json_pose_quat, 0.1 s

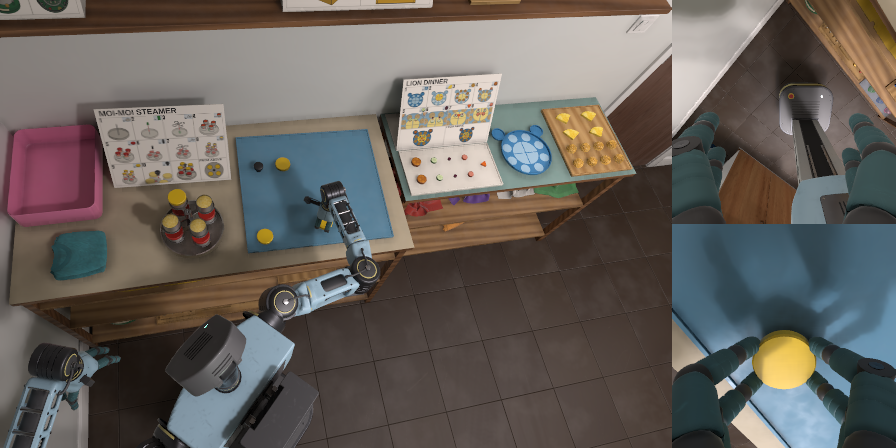R 164 -663 40, 0 0 -100, 27 -96 0, 41, tips 19 -28 130, 19 29 131, -19 28 131, -19 -28 130. L 327 177 348, 0 0 -100, 0 -100 0, 112, tips 19 66 131, 19 -66 131, -19 -66 131, -19 66 131. Base. Camera -115 73 1607, 14 -43 -89, -82 -55 14
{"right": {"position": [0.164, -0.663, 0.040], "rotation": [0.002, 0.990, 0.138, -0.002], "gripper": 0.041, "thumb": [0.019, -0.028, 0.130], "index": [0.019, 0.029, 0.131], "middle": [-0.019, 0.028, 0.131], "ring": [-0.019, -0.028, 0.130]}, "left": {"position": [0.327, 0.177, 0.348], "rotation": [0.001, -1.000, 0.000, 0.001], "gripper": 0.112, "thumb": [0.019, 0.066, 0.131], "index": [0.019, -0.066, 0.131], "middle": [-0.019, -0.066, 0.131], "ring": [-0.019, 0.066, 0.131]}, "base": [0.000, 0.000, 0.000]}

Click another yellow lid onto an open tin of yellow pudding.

{"right": {"position": [0.217, -0.615, 0.047], "rotation": [0.001, 0.979, 0.205, -0.002], "gripper": 0.028, "thumb": [0.019, -0.026, 0.130], "index": [0.019, 0.024, 0.130], "middle": [-0.019, 0.024, 0.130], "ring": [-0.019, -0.025, 0.130]}, "left": {"position": [0.327, 0.178, 0.348], "rotation": [0.000, -1.000, 0.000, 0.001]}}
